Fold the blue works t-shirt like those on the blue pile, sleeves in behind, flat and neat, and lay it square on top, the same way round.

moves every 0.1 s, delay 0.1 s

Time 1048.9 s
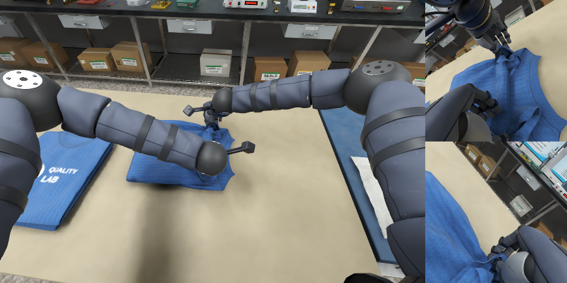C548 R499621387499600505475495597000t516553618i523558626m504554624r488550622l472553610e572543327 L494622340499600503530503405033t515477625i521429626m504429625r488428621l472426609e429541316 E493549

L499505500
hold
L500501500t499501500
hold
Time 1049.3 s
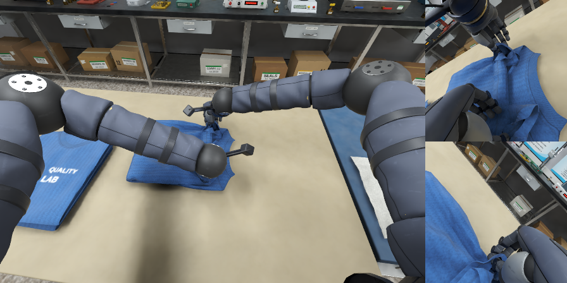C548 R499621387499600505475495597000t516553618i523558626m504554624r488550622l472553610e572543327 L493624340499600503530503405033t515477625i521429626m504429625r488428621l472426609e429542317 E493549

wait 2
L500496500t500503499i500498500m500498500r500498500l500498500
L500491500
L500488501e498490499
L500488500t500501500e498491499
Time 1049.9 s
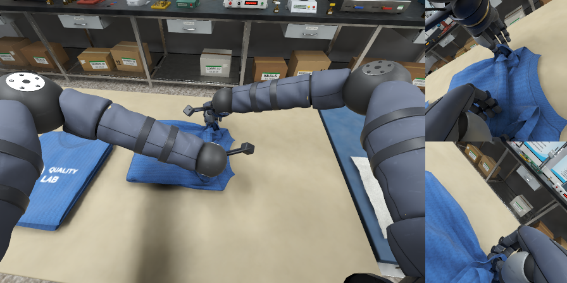C548 R499621387499600505475495597000t516553618i523558626m504554624r488550622l472553610e572543327 L494623341499600503530503405037t515479624i521428626m504427625r488427621l472425609e429541316 E493549

L500489500e498493499
L500491500t500499501e498494499
L501495498e500494499
L502499496e501498500
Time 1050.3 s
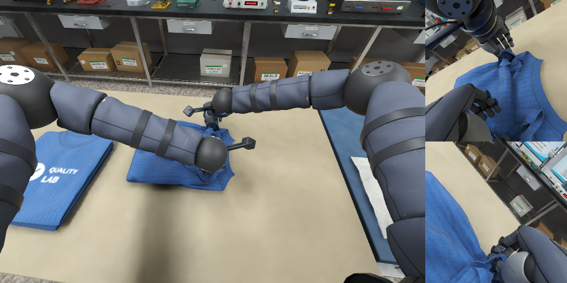C548 R499622387499600505475495597000t516553618i523558626m504554624r488550622l472552610e572543327 L494618341499600503530503405038t515480624i521427626m504427625r488426621l472425609e428538316 E493549

L502500495
L502501495
L501504496
L500506499
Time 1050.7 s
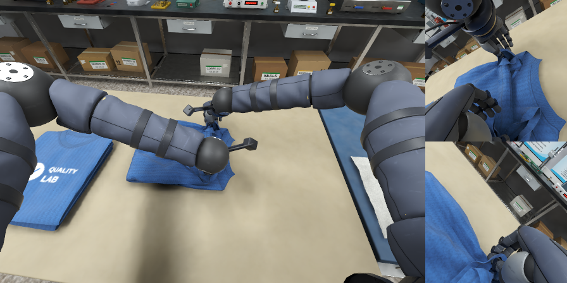C548 R499621387499600505475495597000t516553618i523558626m504554624r488550622l472552610e572543327 L494618339499600503530503405037t515479625i521427626m504427625r488426621l472425609e429537316 E493549

L500508500
L500508500
L500508500
L500508500
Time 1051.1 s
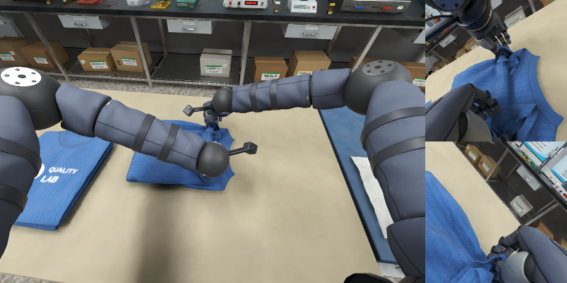C548 R499621387499600505475495597000t516553618i523558626m504554624r488550622l472552610e572543327 L494621338499600503530503405037t515479625i521427626m504427625r488426621l472425609e429539316 E493549

L500508500
L500507500
hold
L500501499
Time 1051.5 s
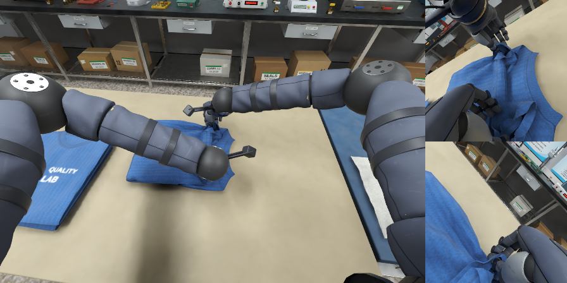C548 R499621387499600505475495597000t516553618i523558626m504554624r488550622l472552610e572543327 L494624339499600503530503405037t515479625i521427626m504427625r488426621l472425609e430542317 E493549

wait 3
Lt500501500
Lt500501499
L500498500
L500494501
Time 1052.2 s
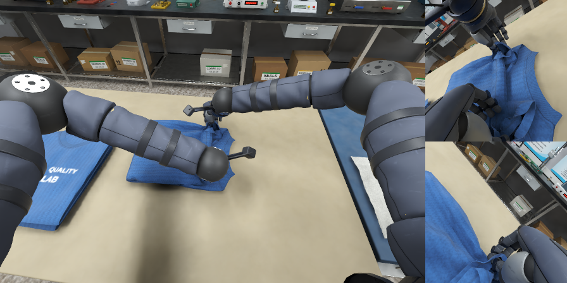C548 R499621387499600505475495597000t516553618i523558626m504554624r488550622l472552610e572543327 L494625338499600503530503405038t515480625i521427626m504427625r488426621l472425609e430542317 E493549

L500490501
L500487500e498489499
L499487500t500500501e499489499
L499488501e498490498
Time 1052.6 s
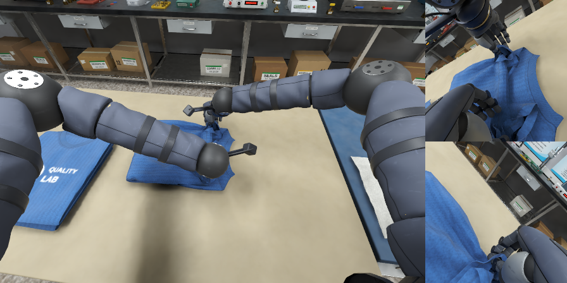C548 R499621387499600505475495597000t516553618i523558626m504554624r488550622l472552610e572543327 L494621339499600503530503405038t515480624i521427626m504427625r488426621l472425609e429540316 E493549

L500491500501500500500t500507501i500492500m500492500r500492500l500492500e499495499
L501495498t500510500i500489500m500489500r500489500l500489500e501499500
L501499496502500501500l500490500e502500501
L501501494503500501500e505501501
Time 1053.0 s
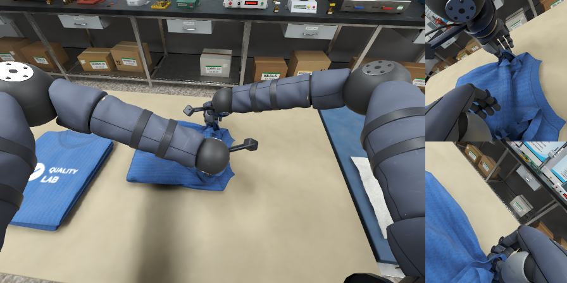C548 R499621387499600505475495597000t516553618i523558626m504554624r488550622l472552610e572543327 L494617339499600504530504405049t515485625i521421626m504421626r488420621l472418609e429537316 E493549

L501500494e506497500
L501499494502500501500e506497500
L501500494502500501500e503501501
L501500495502500501500
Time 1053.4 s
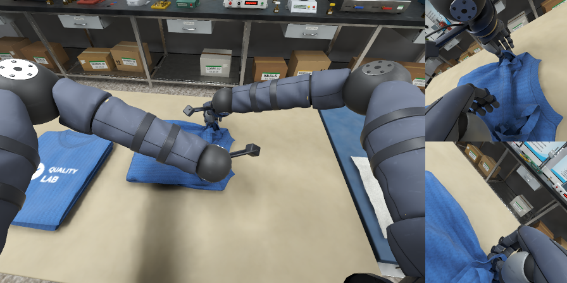C548 R499621387499600505475495597000t516553618i523558626m504554624r488550622l472552610e572543327 L495617336498600508530508405059t515490624i521416626m504416625r488416621l472413609e431536316 E493549

L500502496502500501500
L500504498
L501506499
L500508500
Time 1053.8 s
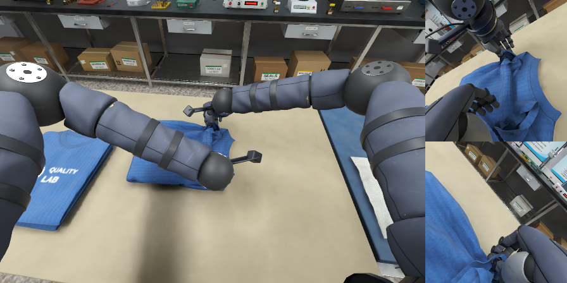C548 R499622387499600505475495597000t516553618i523558626m504554624r488550622l472552610e572543327 L495618335496599510530511405059t515490624i521416626m504416625r488416621l472413609e432538317 E493549

L500508500
L500508500
L500508500
L500508500
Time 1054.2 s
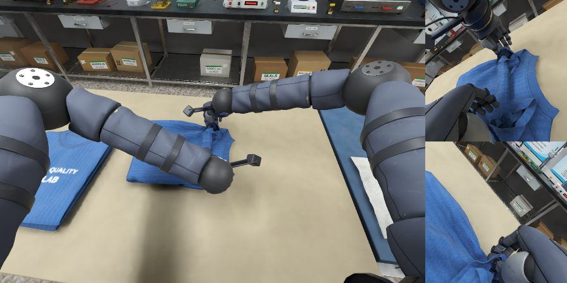C548 R499621387499600505475495597000t516553618i523558626m504554624r488550622l472552610e572543327 L495622335497599510530511405059t515490624i521416626m504416625r488416621l472413609e433540317 E493549

L500506500
hold
hold
hold
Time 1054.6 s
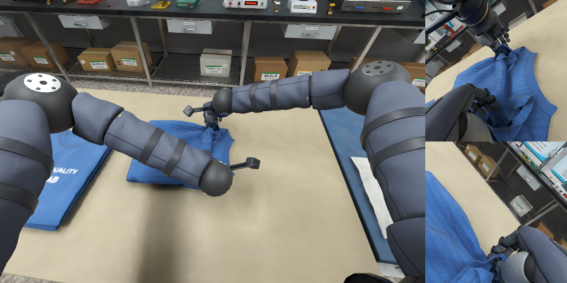C548 R499621387499600505475495597000t516553618i523558626m504554624r488550622l472552610e572543327 L495624335497599510530511405059t515490624i521416626m504416625r488416621l472413609e434542317 E493549

hold
L500500499t500497500m500501500r500506500l500506500
L500501499t501490500i499504500m500502500
L501502498t500497500i499500500m500501500r500504500
Lt501483498i500509499m500505499r500503500l500502500e499507500
L500501499t502469492i500517497m500511498r500503500l500503500
